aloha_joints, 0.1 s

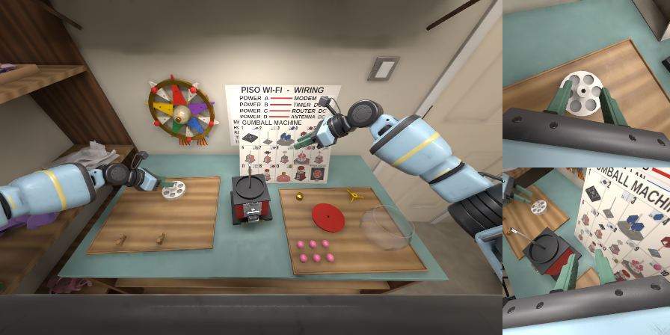R joints 80 41 -57 83 91 -63 -28, 611 -172 273, 35 63 -70, 87 -49 0, 29. L joints 88 57 -104 78 108 -25 -28, 594 361 86, 53 -37 -76, -57 -82 0, 47. Torso joints 498. Base. Head 0 44. Camera 121 0 626, 72 0 -70, 0 -100 0
[1.536, 0.992, -1.808, 1.353, 1.877, -0.438, -0.492, 0.42, 1.389, 0.708, -0.996, 1.442, 1.589, -1.105, -0.497, 0.27, 0.498, 0.000, 0.000, 0.000, 0.000, 0.769]

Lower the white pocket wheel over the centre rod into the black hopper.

[1.459, 0.938, -1.765, 1.269, 1.915, -0.416, -0.561, 0.42, 1.389, 0.709, -0.996, 1.443, 1.589, -1.105, -0.497, 0.27, 0.498, 0.000, 0.000, 0.000, -0.001, 0.769]
